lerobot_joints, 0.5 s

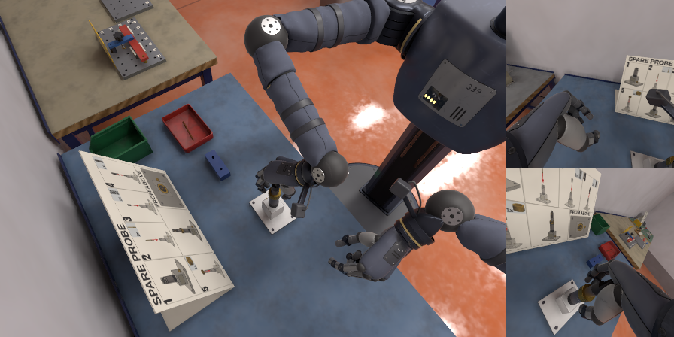R joints 97 24 -110 104 73 -104 149, 508 -148 958, 1 0 -100, 34 -94 1, 41, tips 12 18 124, 24 75 125, 6 74 124, -10 41 60, -22 41 55. L joints 82 46 -84 126 -142 73 -57, 535 67 1054, 24 -56 -79, -92 -40 0, 13, tips 15 -27 124, 15 -67 126, 7 -43 74, -10 -40 66, -21 -39 60. Torso joints 715. Base. Camera 768 80 1723, -30 -37 -88, -76 65 -1
{"right_j1.pos": 97.4, "right_j2.pos": 23.6, "right_j3.pos": -110.1, "right_j4.pos": 103.7, "right_j5.pos": 73.5, "right_j6.pos": -103.9, "right_j7.pos": 149.3, "right_grip.pos": 43, "right_thumb_x.pos": 12.4, "right_thumb_y.pos": 18.1, "right_thumb_z.pos": 123.9, "right_index_x.pos": 24.1, "right_index_y.pos": 74.8, "right_index_z.pos": 125.1, "right_middle_x.pos": 5.8, "right_middle_y.pos": 74.4, "right_middle_z.pos": 124.5, "right_ring_x.pos": -10.2, "right_ring_y.pos": 40.5, "right_ring_z.pos": 60.3, "right_little_x.pos": -21.6, "right_little_y.pos": 40.6, "right_little_z.pos": 54.5, "left_j1.pos": 81.6, "left_j2.pos": 45.7, "left_j3.pos": -83.9, "left_j4.pos": 126.0, "left_j5.pos": -141.6, "left_j6.pos": 72.6, "left_j7.pos": -57.3, "left_grip.pos": 13, "left_thumb_x.pos": 15.2, "left_thumb_y.pos": -27.0, "left_thumb_z.pos": 124.3, "left_index_x.pos": 15.5, "left_index_y.pos": -66.8, "left_index_z.pos": 125.9, "left_middle_x.pos": 6.6, "left_middle_y.pos": -43.2, "left_middle_z.pos": 74.4, "left_ring_x.pos": -9.8, "left_ring_y.pos": -40.0, "left_ring_z.pos": 66.3, "left_little_x.pos": -21.1, "left_little_y.pos": -38.9, "left_little_z.pos": 59.8, "t1.pos": 715.2, "forward.pos": 0.0, "left.pos": 0.0, "turn_left.pos": 0.0}

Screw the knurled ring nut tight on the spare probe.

{"right_j1.pos": 101.9, "right_j2.pos": 23.5, "right_j3.pos": -111.4, "right_j4.pos": 104.6, "right_j5.pos": 76.9, "right_j6.pos": -103.1, "right_j7.pos": 148.2, "right_grip.pos": 44, "right_thumb_x.pos": 13.8, "right_thumb_y.pos": 17.7, "right_thumb_z.pos": 124.4, "right_index_x.pos": 24.1, "right_index_y.pos": 75.5, "right_index_z.pos": 125.1, "right_middle_x.pos": 5.8, "right_middle_y.pos": 75.3, "right_middle_z.pos": 124.4, "right_ring_x.pos": -10.2, "right_ring_y.pos": 40.3, "right_ring_z.pos": 64.4, "right_little_x.pos": -21.4, "right_little_y.pos": 39.4, "right_little_z.pos": 59.4, "left_j1.pos": 81.3, "left_j2.pos": 45.7, "left_j3.pos": -84.2, "left_j4.pos": 126.0, "left_j5.pos": -142.2, "left_j6.pos": 72.4, "left_j7.pos": -57.2, "left_grip.pos": 14, "left_thumb_x.pos": 14.6, "left_thumb_y.pos": -27.6, "left_thumb_z.pos": 124.3, "left_index_x.pos": 15.3, "left_index_y.pos": -66.6, "left_index_z.pos": 125.9, "left_middle_x.pos": 6.6, "left_middle_y.pos": -43.2, "left_middle_z.pos": 74.5, "left_ring_x.pos": -9.9, "left_ring_y.pos": -40.1, "left_ring_z.pos": 65.6, "left_little_x.pos": -20.8, "left_little_y.pos": -38.8, "left_little_z.pos": 59.8, "t1.pos": 718.4, "forward.pos": 0.0, "left.pos": 0.0, "turn_left.pos": 0.0}
